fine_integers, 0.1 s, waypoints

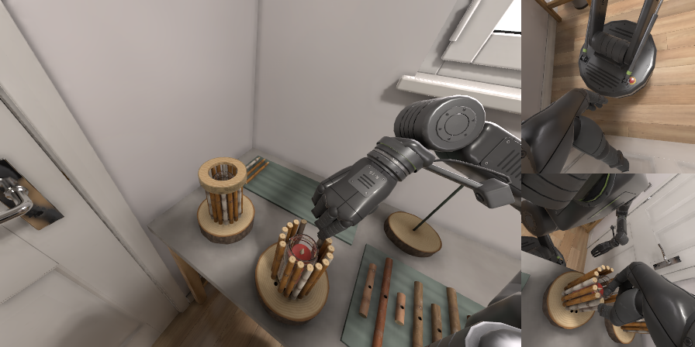R 269 -245 985, 16 8 -98, -20 98 4, 5, tips 16 32 125, 16 62 126, 7 42 69, -10 41 61, -21 39 55. L 219 262 640, 16 45 -88, 38 79 48, 96, tips 15 12 123, 21 -106 124, 4 -106 125, -13 -107 122, -28 -104 102. Base. Head -24 32. Camera 156 -37 1272, 68 -35 -65, -41 -91 7
26928,-24462,98457,-3002,29526,884,537,1554,3189,12451,1572,6203,12565,683,4248,6858,-958,4115,6072,-2125,3931,5512,21923,26175,63969,6369,29141,7613,9600,1510,1198,12309,2107,-10567,12423,399,-10621,12530,-1252,-10691,12154,-2812,-10438,10221,0,0,0,-4231,5577

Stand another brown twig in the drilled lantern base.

28702,-24446,100099,-2999,29540,882,618,1511,3225,12458,1571,6164,12558,683,4248,7158,-958,4015,6572,-2079,3924,5635,22014,26201,63925,6349,29119,7626,9600,1510,1198,12309,2107,-10564,12424,399,-10617,12530,-1252,-10691,12154,-2812,-10437,10222,-15,3,-1,-4198,5598
